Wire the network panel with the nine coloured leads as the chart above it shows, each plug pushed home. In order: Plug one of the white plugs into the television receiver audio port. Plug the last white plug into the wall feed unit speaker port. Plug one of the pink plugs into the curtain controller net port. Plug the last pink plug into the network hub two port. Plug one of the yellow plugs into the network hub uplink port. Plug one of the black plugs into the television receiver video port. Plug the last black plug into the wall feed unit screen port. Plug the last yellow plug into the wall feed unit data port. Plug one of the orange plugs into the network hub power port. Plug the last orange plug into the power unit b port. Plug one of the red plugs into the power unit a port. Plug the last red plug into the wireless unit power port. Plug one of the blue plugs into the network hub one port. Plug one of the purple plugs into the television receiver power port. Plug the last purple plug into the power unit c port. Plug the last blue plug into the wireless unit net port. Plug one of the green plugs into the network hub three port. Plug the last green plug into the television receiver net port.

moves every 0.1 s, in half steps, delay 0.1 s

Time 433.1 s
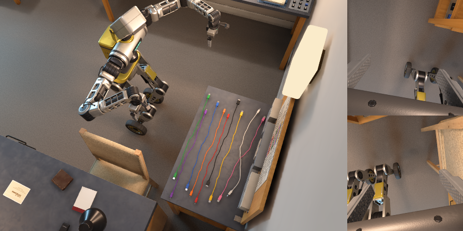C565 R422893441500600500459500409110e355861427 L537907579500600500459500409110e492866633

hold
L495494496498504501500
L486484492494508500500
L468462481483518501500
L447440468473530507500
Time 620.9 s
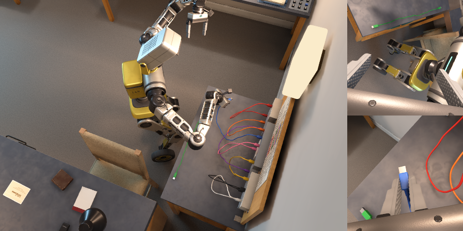C565 R558921468555580525542500409014e503879387 L507843535488582444423457453110e479849604

R578440431499568502500
R589446429499570502500e532476534
R594450431498568499500e536470541
R594456433499562498500
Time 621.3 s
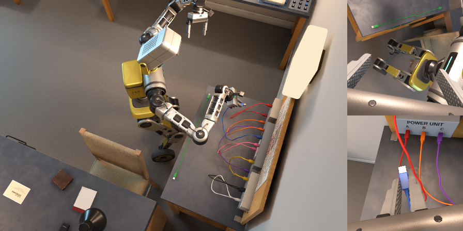C565 R576908453559581495491500400014e508874391 L508843535488582444423457453110e479849604

R587470442498546499500
R580484452500528500500
R569494461499514498500
R558502471
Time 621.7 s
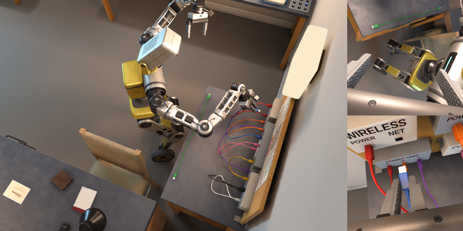C565 R595902439554580476460500408014e516870402 L508843535488582444423457453110e479849604

R545504481
R530504488500498500500
R515502492
R505502497
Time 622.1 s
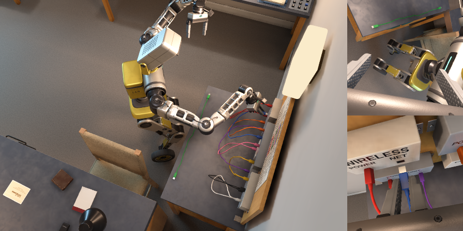C565 R602903436555580476460500408014e517870404 L508843535488582444423457453110e479849604

hold
hold
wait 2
R501500502500498500500
R503500503
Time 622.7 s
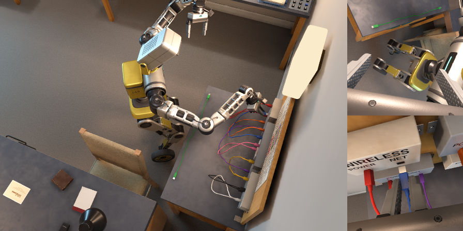C565 R602903436555580476461500408014e517870404 L508843535488582444423457453110e479849604

R509500498
R516500494
R519500493
R521498493
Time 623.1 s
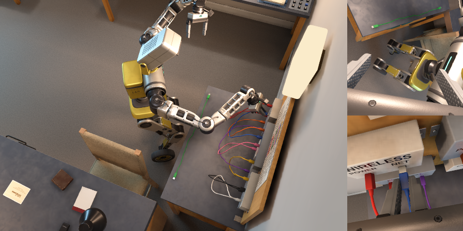C565 R605903435555580477461500408014e518870405 L507843535488582444423457453110e479849604

R523500492
R523500492
R523500492
hold
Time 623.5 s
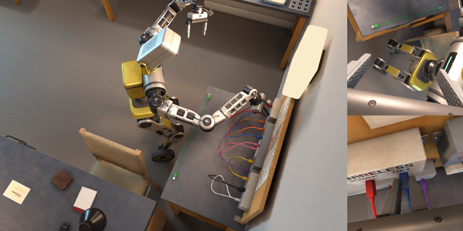C565 R607903434553581477461499408014e519870408 L507843535489582444423457453110e479849604

hold
hold
R509500496
R504500499499498496512
R502500501
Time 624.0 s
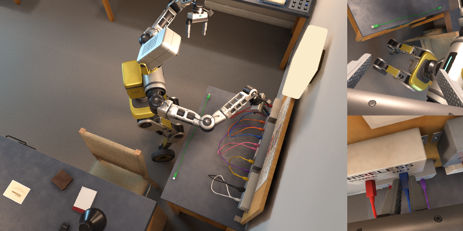C565 R607903434554581477461499408026e519870407 L507843535488582444423457453110e479849604

R500502500501500498500
hold
R499498502
R493488504
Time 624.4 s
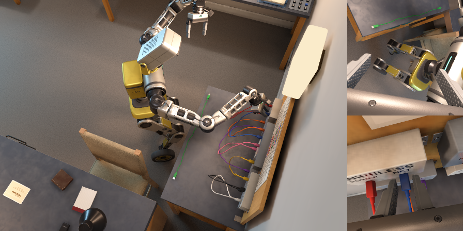C565 R607903434555580477461500408026e519870407 L508843535488582444423457453110e480849604

R481474509
R459460522498494499500e491480479
R440454537494486500500e489476478
R422466555489476503500e486484475
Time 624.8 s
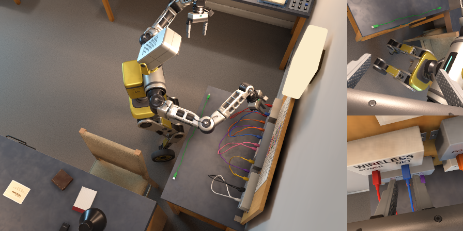C565 R601896438556580478464499407026e517868405 L508843535488582444423457453110e479849604

R411490566486466504500
R404518566490456507500
R403546562493452509500
R404562560495450509500
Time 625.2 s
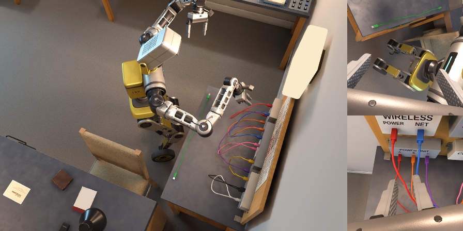C565 R581896452559580487492490401026e514866399 L507844535488582444423457453110e479849604

R402572560497448512500
R400576561497446512500e483524479
R397580562497444510500e485524481
R400576561495444509500
